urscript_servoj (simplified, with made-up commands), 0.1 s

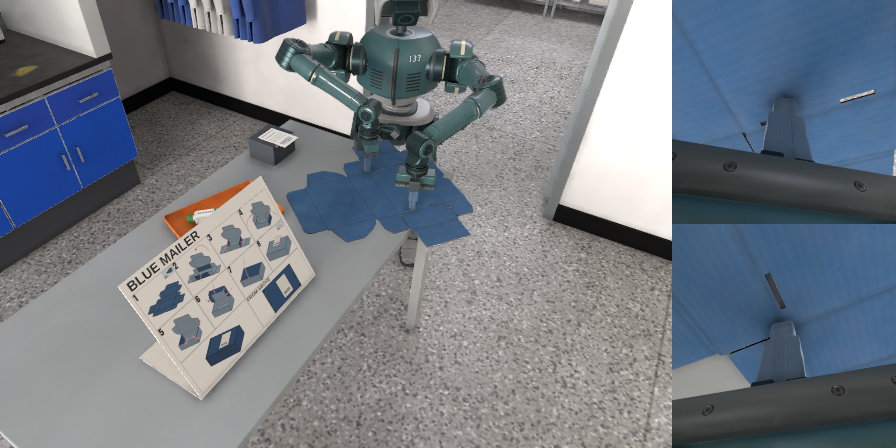R joints 114 18 -119 104 -71 65 -36, 413 -47 15, 0 0 -100, 93 37 0, 0. L joints 102 16 -115 64 -70 77 -137, 577 116 15, 0 0 -100, -1 100 0, 0. Torso joints 254. Base. Camera 1785 124 964, -74 -15 -66, -20 98 0
right: servoj([1.9892, 0.3157, -2.0783, 1.8149, -1.2439, 1.1406, -0.6197])
right: rq_move(255)
left: servoj([1.7803, 0.2876, -1.9996, 1.1087, -1.2210, 1.3417, -2.3993])
left: rq_move(255)
set_torso([0.254])
set_base([0.000, 0.000, 0.0000])

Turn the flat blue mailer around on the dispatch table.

right: servoj([1.9813, 0.3171, -2.0762, 1.8211, -1.2561, 1.1393, -0.6621])
right: rq_move(254)
left: servoj([1.7964, 0.3354, -2.0154, 1.1955, -1.2276, 1.3285, -2.3074])
set_torso([0.253])
